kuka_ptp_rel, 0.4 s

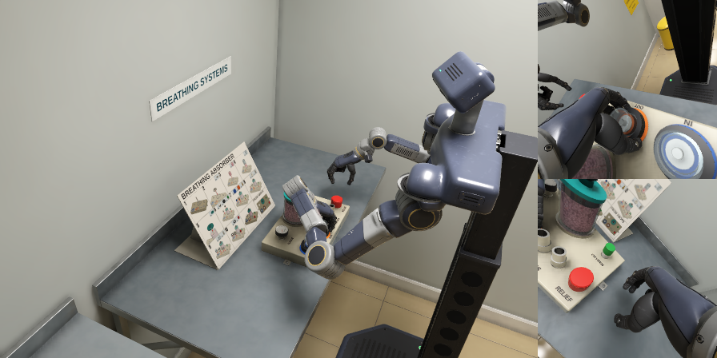R joints 96 45 -94 118 46 -69 2, 413 -280 928, 0 1 -100, 97 25 0, 50, tips 15 14 124, 24 79 125, 7 80 125, -9 40 66, -21 39 59. L joints 20 48 -70 77 -99 91 99, 391 0 884, 0 0 -100, 65 76 0, 60, tips 16 -9 124, 21 -83 125, 4 -85 125, -13 -78 121, -28 -79 109. Torso joints 629. Base. Camera 51 1197 1928, 35 -75 -56, -90 -44 3

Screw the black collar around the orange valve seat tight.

R: PTP_REL {A1 0.02, A2 -0.01, A3 -0.03, A4 0.05, A5 -0.04, A6 -0.02, A7 0.04}
L: PTP_REL {A1 -9.28, A2 6.89, A3 -1.78, A4 -10.90, A5 5.30, A6 8.98, A7 -20.74}
L: GRIP(64.0)
L: SET_thumb({thumb_x 0.3, thumb_y 22.3, thumb_z 2.1})
L: SET_index({index_x 0.5, index_y -16.7, index_z 1.1})
L: SET_middle({middle_x -0.3, middle_y -11.6, middle_z 1.1})
L: SET_ring({ring_x -0.8, ring_y -6.6, ring_z 1.0})
L: SET_little({little_x 0.1, little_y -4.7, little_z 0.0})
